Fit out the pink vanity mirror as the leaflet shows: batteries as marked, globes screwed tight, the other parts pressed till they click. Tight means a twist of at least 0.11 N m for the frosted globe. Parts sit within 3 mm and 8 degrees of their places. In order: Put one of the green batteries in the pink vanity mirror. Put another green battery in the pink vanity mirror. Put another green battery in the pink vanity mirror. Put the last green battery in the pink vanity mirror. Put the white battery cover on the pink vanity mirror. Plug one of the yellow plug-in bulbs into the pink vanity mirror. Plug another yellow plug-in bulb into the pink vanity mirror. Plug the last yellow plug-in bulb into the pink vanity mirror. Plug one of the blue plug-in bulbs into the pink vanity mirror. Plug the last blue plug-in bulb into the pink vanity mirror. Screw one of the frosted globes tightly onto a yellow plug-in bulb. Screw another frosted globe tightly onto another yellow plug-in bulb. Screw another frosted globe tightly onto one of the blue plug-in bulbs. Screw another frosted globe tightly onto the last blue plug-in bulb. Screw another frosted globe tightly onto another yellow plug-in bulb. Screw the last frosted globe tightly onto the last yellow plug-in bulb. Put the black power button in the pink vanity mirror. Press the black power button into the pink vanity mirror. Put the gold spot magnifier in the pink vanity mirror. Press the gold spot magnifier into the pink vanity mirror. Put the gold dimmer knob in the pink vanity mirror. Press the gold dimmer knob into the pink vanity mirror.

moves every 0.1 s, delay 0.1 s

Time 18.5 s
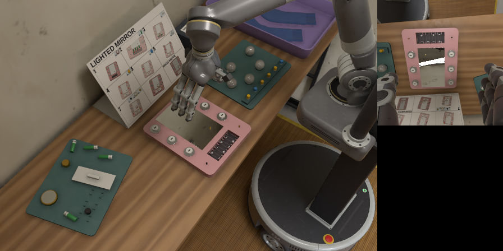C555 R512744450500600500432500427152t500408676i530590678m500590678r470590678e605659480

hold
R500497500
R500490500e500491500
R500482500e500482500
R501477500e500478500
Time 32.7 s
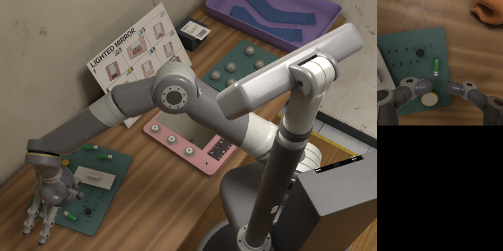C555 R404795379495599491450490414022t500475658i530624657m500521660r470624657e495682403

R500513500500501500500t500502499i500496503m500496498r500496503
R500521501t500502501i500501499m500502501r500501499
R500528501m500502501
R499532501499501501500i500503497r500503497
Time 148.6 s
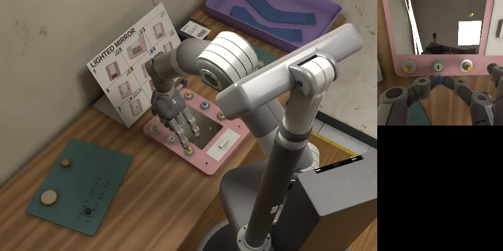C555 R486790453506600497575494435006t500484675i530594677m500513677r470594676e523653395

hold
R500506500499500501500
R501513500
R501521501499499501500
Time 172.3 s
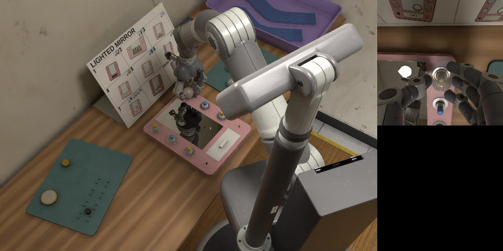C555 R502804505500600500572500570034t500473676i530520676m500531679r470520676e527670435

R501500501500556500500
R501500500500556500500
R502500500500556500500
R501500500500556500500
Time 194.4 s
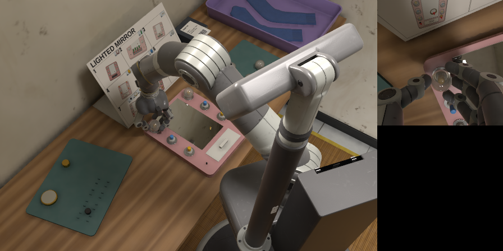C555 R470804466499600500592500539035t500472675i530517676m500530679r470517676e510666406

R502501500500556500500
R502501499500556500500
R502501499500556500500
R501501499500556500500
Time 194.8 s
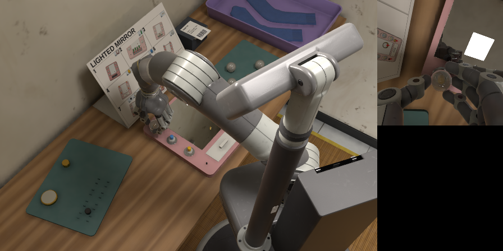C555 R470804466500600500589500455035t500472675i530517676m500530679r470516676e503670398

R501501498500548500500
R501501498500536500500
R499501497499522500500
hold
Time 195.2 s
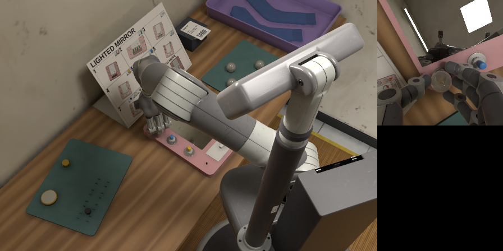C555 R471804466500600500538501407035t500472675i530517676m500531679r470516676e497676391

hold
R500501498500500500500i500499500r500499500
R500500498t500505499m500494499
Rt500499500i500501500m500501500r500501500
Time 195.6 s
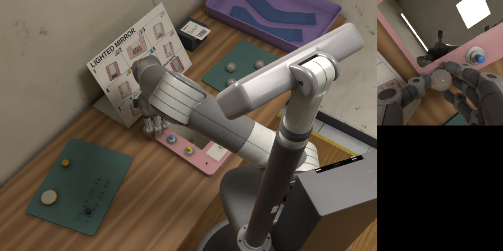C555 R470804466500600500531500405034t500472675i530517676m500530679r470516676e496677390

R501500499t500498500i500502500m500502500r500502500
Rt500497500i500504500m500503500r500504500
Rt500497500i500505500m500504500r500505500
Rt500493500i500513501m500506500r500513501
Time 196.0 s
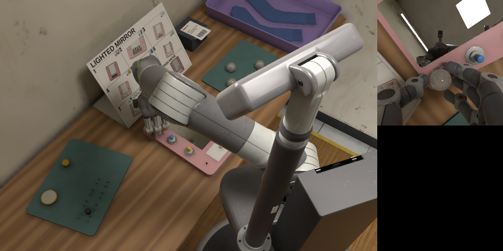C555 R470804466500600500531500405040t500469676i530519676m500532679r470518676e496676390

Rt500492500i500513502m500502500r500513502
Rt500496500m500500499r500511502
Rt500499500i500506501m500498499r500506501
R500497500
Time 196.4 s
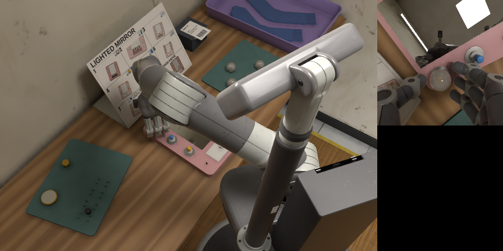C555 R470804466500600500531500405049t500463676i530531678m500535678r470532678e496676390

R500492500r500502500
R500482500
R501472501500499500500t500498500i500503500m500502500r500503500
R504468504500495500500
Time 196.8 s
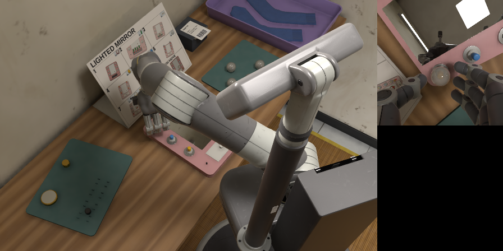C555 R470798466500600500531500405048t500463676i530533678m500534678r470534678e498674389

R508471507500489500500
R514482515500479499500
R521494521500470499500
R526500527499461500500
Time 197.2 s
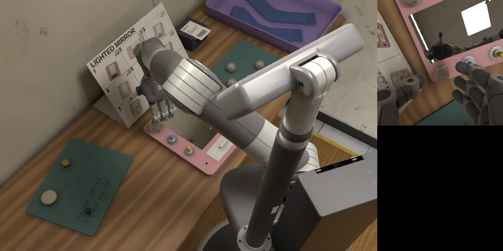C555 R475788471500600501553500415051t500462676i530536678m500536678r470536678e504667391

R531500531499455500500
R533500533500453500500
R532500532500453500500
R531500531500454500500
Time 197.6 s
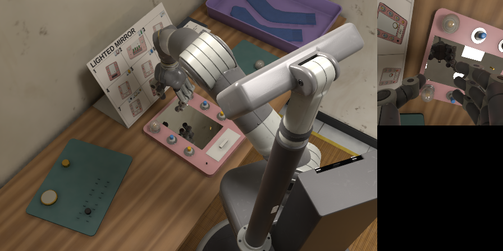C555 R489788484500600500595500468051t500461676i530536678m500536678r470536678e513663406

R531499531500454500500
R531500531500454501500
R530500531500455501500
R530499531501455500500
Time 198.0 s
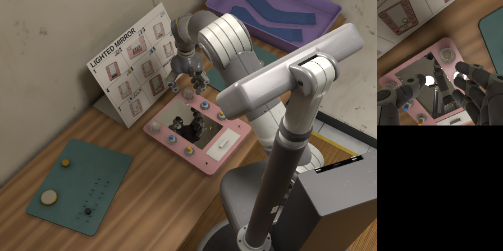C555 R502788498500600500593500538051t500461676i530536678m500536678r470536678e523662420

R531499531501455500500
R531499530500455500500
R531500531500455500500
R530501531500455500500
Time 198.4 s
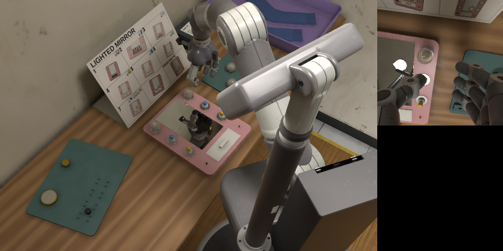C555 R516788512500600500546500589051t500461676i530536678m500536678r470536678e534663431

R531500530500455500500
R531500530500455500500
R531500531500455501500
R530500531500455501500
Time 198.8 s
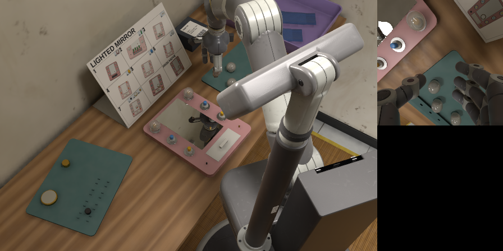C555 R529788526500600500479500598051t500461676i530536678m500536678r470536678e545666442

R530500530501456500500
R528500528501458500500
R525500526500462500500
R522501522500468500500
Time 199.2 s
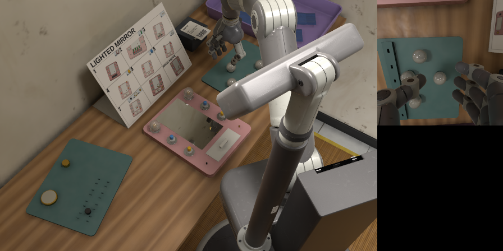C555 R542788539500600500423500564051t500461676i530536678m500536678r470536678e557672452

R515504515500477500500
R509505509501486500500
R504503505501494500500
hold
